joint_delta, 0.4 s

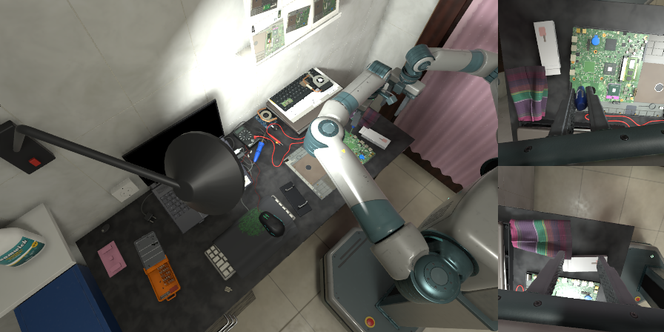R joints 72 62 -63 122 88 -103 -32, 497 -349 148, 0 0 -100, -100 1 0, 61. L joints 94 -9 -93 76 95 -87 -83, 550 -196 141, 0 1 -100, -20 98 1, 19. Torso joints 626. Base. Camera 252 577 1131, 39 -27 -88, -65 -76 -5

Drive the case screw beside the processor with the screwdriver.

L515516493520518508913481 B500500500
